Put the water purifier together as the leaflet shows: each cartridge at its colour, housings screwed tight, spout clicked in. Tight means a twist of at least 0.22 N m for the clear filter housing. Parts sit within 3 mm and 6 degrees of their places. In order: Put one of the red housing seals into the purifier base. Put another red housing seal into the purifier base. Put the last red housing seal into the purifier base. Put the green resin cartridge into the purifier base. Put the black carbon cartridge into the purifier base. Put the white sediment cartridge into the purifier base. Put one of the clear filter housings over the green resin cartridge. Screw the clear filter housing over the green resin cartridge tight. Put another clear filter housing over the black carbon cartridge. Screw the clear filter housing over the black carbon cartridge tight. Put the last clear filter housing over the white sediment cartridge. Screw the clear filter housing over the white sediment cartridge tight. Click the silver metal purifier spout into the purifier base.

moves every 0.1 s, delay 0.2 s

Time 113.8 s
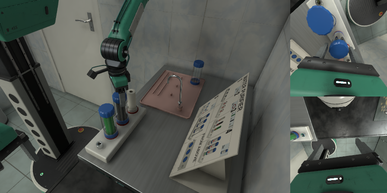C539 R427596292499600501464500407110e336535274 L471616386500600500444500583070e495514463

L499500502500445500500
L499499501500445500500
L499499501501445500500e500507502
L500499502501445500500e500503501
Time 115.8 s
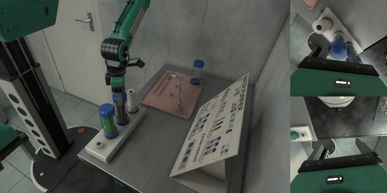C539 R427596292499600501464500407110e336535274 L471617386500600500513500401058e495522468

L499499501499554500500e500493496
L499499501499555500500
L500499502499555500500e500493497
L500499502499555500500
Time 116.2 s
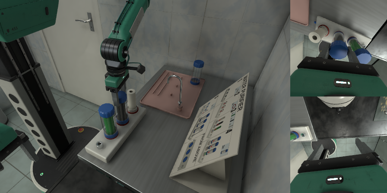C539 R427596292499600501464500407110e336535274 L471617386500600500451500413058e495520466

L500499502499555500500e500494498
L500499502499555501500
L500499502499555501500e500494498
L501499502499556501500
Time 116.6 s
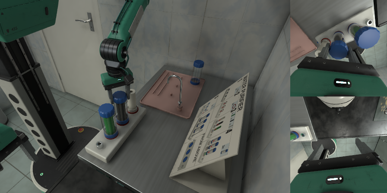C539 R427596292499600501464500407110e336535274 L471617386500600500402501478058e495517464

L501499502500556501500e500496499
L501499502500555501500
L501499502500555501500e500495499
L501499502500555501500
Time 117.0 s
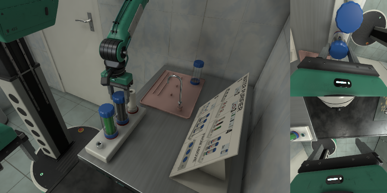C539 R427596292499600501464500407110e336535274 L471617386501600500418501558058e495515463

L502499502500555501500e500495499
L502499502500555500500
L502499502500555500500e499496496
L502499502500555500500
